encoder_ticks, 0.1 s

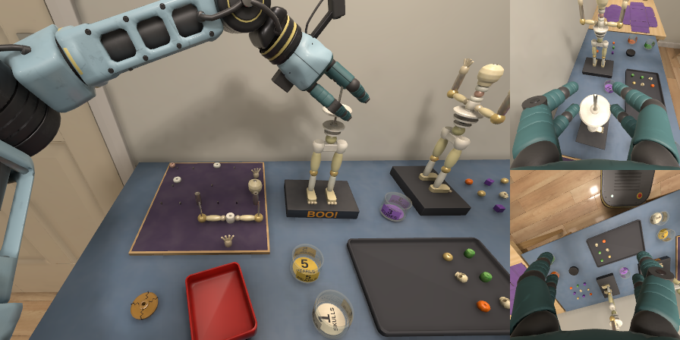R joints 162 46 -125 85 -45 116 125, 381 -281 298, 0 0 -100, 0 100 0, 112, tips 19 -66 131, 19 66 131, -19 66 131, -19 -66 131. L joints 121 38 -96 86 -57 53 -102, 569 26 246, 40 -68 -61, -86 -51 -1, 45, tips 19 31 131, 19 -30 131, -19 -31 131, -19 31 131. Torso joints 449. Base. Head 20 37. Camera 135 29 403, 75 27 -61, 34 -94 0
3896,2566,622,3021,1534,3362,3467,112,19,-66,131,19,66,131,-19,66,131,-19,-66,131,3425,2482,956,3032,1398,2651,892,45,19,31,131,19,-30,131,-19,-31,131,-19,31,131,449,0,0,2048,2274,2471

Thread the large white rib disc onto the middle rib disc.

3896,2566,622,3021,1534,3362,3467,112,19,-66,131,19,66,131,-19,66,131,-19,-66,131,3408,2495,948,3060,1383,2627,896,46,19,31,131,19,-31,131,-19,-26,130,-19,24,131,449,0,0,2048,2273,2472
